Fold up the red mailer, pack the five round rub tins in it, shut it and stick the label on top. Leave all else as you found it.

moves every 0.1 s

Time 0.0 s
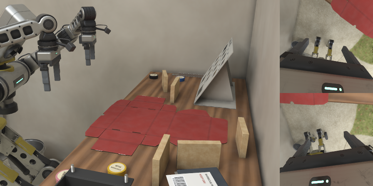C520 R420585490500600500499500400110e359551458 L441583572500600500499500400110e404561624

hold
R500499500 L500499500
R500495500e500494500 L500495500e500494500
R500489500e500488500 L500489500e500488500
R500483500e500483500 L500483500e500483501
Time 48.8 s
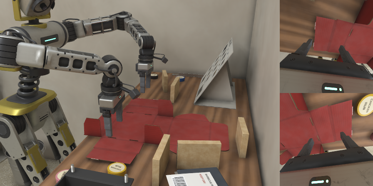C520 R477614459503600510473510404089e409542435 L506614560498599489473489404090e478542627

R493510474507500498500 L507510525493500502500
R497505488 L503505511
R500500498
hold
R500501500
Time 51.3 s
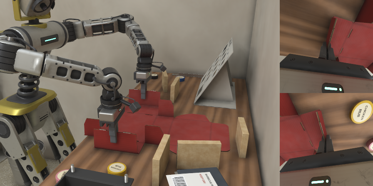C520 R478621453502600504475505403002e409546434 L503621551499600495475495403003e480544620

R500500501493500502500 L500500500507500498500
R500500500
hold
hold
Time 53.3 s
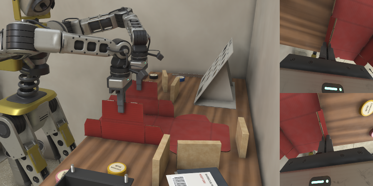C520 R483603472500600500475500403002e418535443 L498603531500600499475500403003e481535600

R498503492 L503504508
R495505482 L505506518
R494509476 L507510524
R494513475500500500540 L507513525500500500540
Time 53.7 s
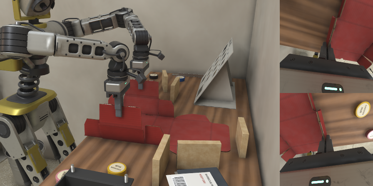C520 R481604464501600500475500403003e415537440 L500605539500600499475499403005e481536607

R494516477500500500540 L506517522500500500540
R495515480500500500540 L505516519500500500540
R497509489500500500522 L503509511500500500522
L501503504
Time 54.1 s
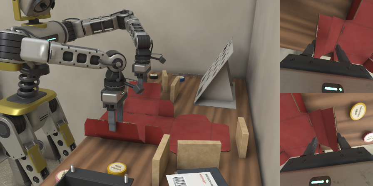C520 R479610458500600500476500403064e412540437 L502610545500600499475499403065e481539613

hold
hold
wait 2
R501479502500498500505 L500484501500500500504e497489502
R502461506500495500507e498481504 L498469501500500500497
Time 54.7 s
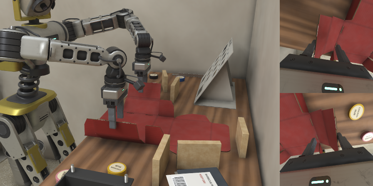C520 R480604458500600500477500403071e412539437 L502606546501600499475499403065e481537613

R505466521501486498500e504483507 L490466500
R509485534502477498500 L479474498500500500484
R511503538503473496500 L471486495
R510514536504473493505 L466497495500499500472
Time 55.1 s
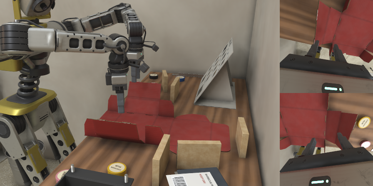C520 R483599472505600504510504401076e415535440 L492597545501600499475499403037e479531615

R509519534505473492500 L463505496
R510519533506473492500 L463509497500500500488
R510519534506473492500e510513505 L464511497
R509519534505474492505e510512506 L464511497500500501488
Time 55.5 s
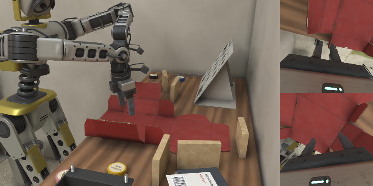C520 R488607487512598516549508413081e419541442 L477601543501600499475499403013e479530614

R509519534505474492500e511515507 L464512498499500501500e500498494
R509519533505473492500e511518508 L465515497497500501494e501501495
R508519534506473492500e512520510 L468519497494500502500e502507498
R508520536506473493500e514522512 L471524498493500503495
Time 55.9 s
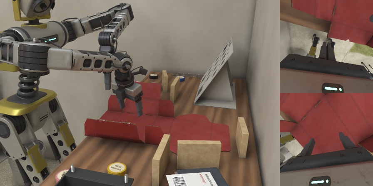C520 R491616501514595529580507440081e424548445 L462608542499600493476493403000e479531612

R509524538505474493500e516523517 L480530498494500502500e504508501
R510528539504475493503e518524521 L488533499e506519496
R508526534503479494500 L495529499499501500500e506521496
R506520527503484495500 L499522499e504514496
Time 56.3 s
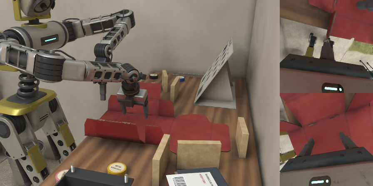C520 R495626517511592538595501470084e431558454 L458621541498599489475489404000e481538611

R503511515501491497500 L500512500
L500504500
R501500500
R500500500
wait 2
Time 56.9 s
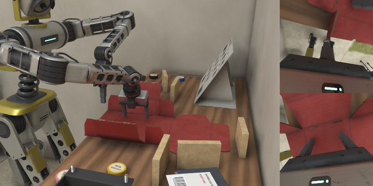C520 R495628519510591539597500475084e433561457 L458623541498599489475489404000e481540610

hold
R501505498 L504500500500500501500
R502510497 L507501499
R501512499 L509502499
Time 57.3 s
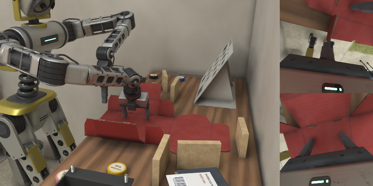C520 R496630518510591540597500475085e433562457 L460623541497599489475488404000e481540611

R500511501 L509501499501500500500
R500512501500500500500 L508499499
L507496498
L508493498
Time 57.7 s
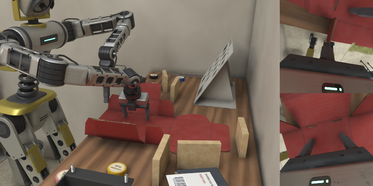C520 R496630518510591540597500475085e433563457 L462622541497599490475489404000e481540611

L510491498
L513490497
L516489496
L520489495
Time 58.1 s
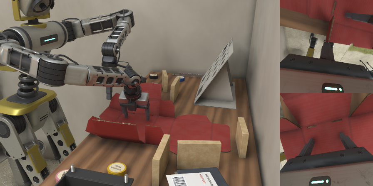C520 R496630518511591540597500475084e433563457 L465617540496599490475489404000e481538612

L522490494
L525492494
L526495494
L527499494500499499500e500499497
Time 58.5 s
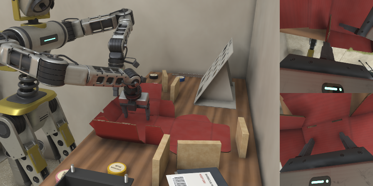C520 R496630518511591540597500475084e433563457 L473613538497599489475489404000e481537612

L527503495e501501496
L525507495e501503495
L523511496
L518513497
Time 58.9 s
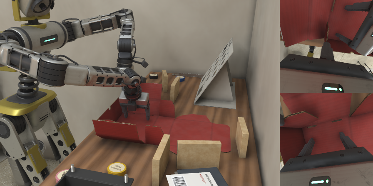C520 R496630518511591540597500475084e433563457 L483613535498599489476489404000e481538611

L513514498
L507513500
L502511501
hold
hold
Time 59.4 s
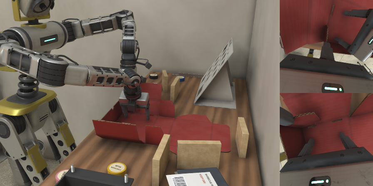C520 R496630518511591540597500475084e433563457 L486614534498599489476489404000e481539610

L505491500
L513474498501500499500
L530474492499499495500
L543488489498499493500e500495490
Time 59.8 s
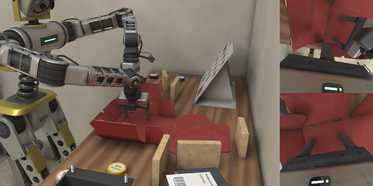C520 R496630518511591540597500475084e433563457 L492606533501599489476490404000e481536609

L550499487498499491500
L552502486497499490500
L551504486497499490500
L552504486497499490500
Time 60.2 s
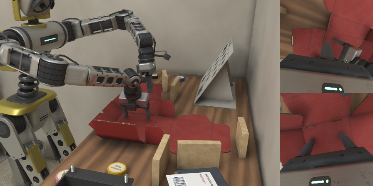C520 R496630518511591540597500475084e433563457 L513606528514598485476489404000e482539602

L552504486498499490500e500508477
L552504486498499490500e499510475
L549510487498499491500e498516475
L543519489497499492500e498520476
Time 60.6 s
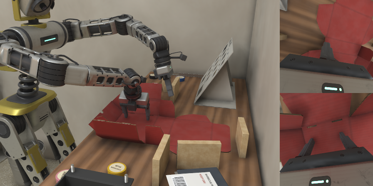C520 R496630518511591540597500475084e433563457 L534608522527595483476489404000e482544592

L527532493498500494500
L512541497
L504530499
L502512499
